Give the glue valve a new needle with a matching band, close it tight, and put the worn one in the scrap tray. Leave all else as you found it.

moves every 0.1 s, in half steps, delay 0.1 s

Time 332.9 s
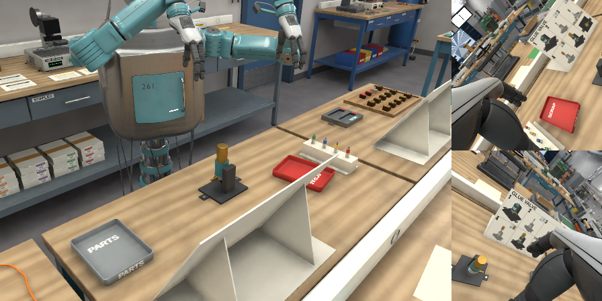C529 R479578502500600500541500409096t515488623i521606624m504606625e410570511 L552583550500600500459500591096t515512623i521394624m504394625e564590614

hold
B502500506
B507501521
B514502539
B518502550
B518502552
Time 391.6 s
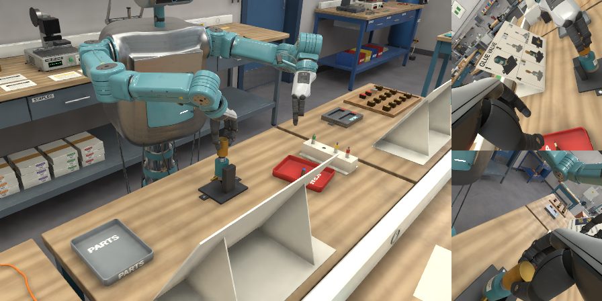C529 R502629489500600500559500580024t515527624i524566625m506565625e425587492 L556615510500600500517500599020t515478624i515429626m507457574e561594599

R500516500
R499510502
hold
hold
R501502502500522500500
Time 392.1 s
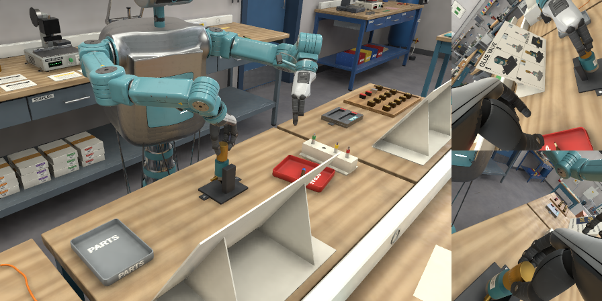C529 R502632489500600500560500580024t515526624i524566625m506565624e425588492 L556615510500600500517500599020t515478624i515428626m507457574e561594599

R501502502500548500500e448494478
R500504500500576500500
R500504500500594500500
R499502502501592498500e438462486
R499502502501578498500
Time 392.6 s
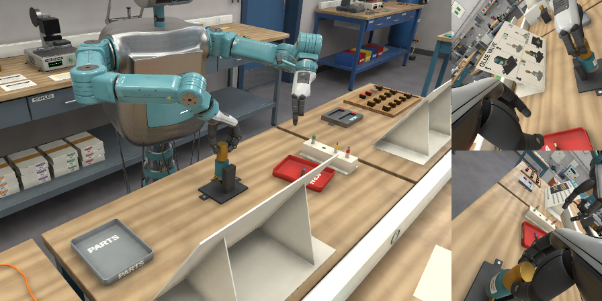C529 R502632489500600499594501534024t514526624i524565624m506565624e408583487 L556615510500600500517500599020t515478624i515428626m507457574e561594599

R501502502502546499500
hold
hold
R502502501500500500500
hold
hold
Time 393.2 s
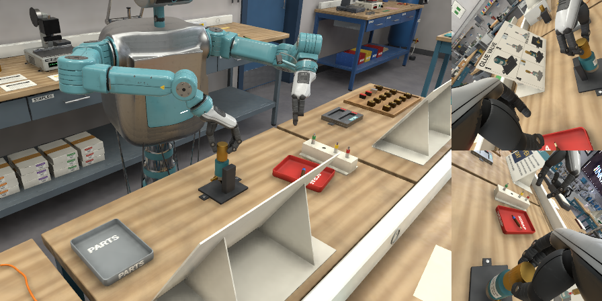C529 R502632489501600500600499506024t513526624i524565624m506565624e406580487 L556615510500600500517500599020t515478624i515429626m507457574e561594599

R500498500
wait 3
R502502501500502500500t504516496i499493498m500494498
R501504502t502507498i499497499m500497499
R501504502t499500500i500501500m500501500
R499502502499498502500t500499500m500501500
R492494500t500499500i500502500m500502500
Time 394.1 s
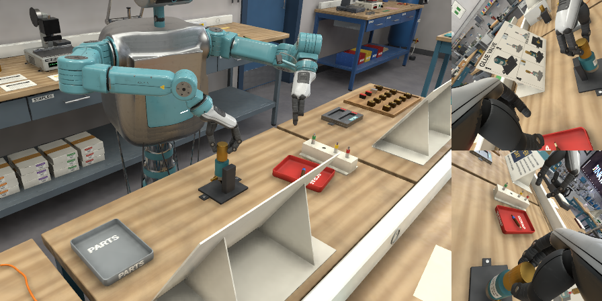C529 R502632489501600500600499505026t513525624i523566624m506566625e406580487 L556615510500600500517500599020t515478624i515428626m507457574e561594599

R483484495t501498500i500503500m500502500
R481484486t500496500i500504500m500504500
R482488478t501495500i500505500m500504499
R481494467i499502500m500503499
R478496460
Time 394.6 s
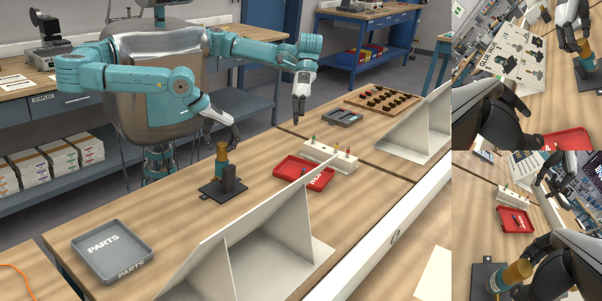C529 R499630487500600500600500507039t513521624i525577626m506573625e404579487 L557615510500600500517500599020t515478624i515429626m507457574e561594599

R472498469t501499500
R467500484i498491499m500500501
R465500506i499490499
R468500524i500491499m500499500
R478500539i501493500e475488501
